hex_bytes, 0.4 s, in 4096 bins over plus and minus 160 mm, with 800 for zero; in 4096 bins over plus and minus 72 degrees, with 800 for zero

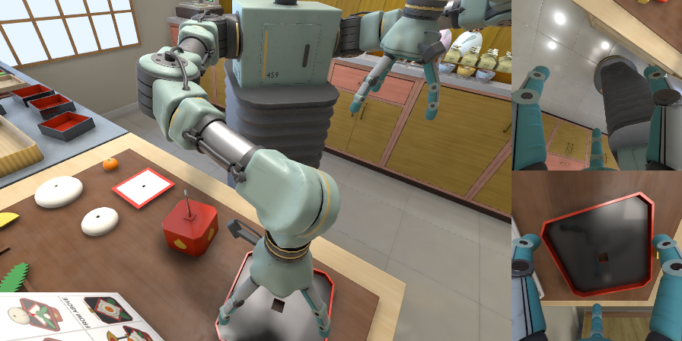R 55 439 201, 0 100 0, 91 0 42, 142, tips 0 -91 141, 78 45 142, -78 45 142. L 280 203 493, 0 100 0, -91 0 -40, 142, tips 0 82 147, 71 -41 147, -71 -41 147. Base. Camera 515, 3 63 78, 100 -5 0

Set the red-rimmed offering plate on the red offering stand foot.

8058059A27F97F67F2000800800800800800800800800800800800800800800800000800800800800800800800800800800800800
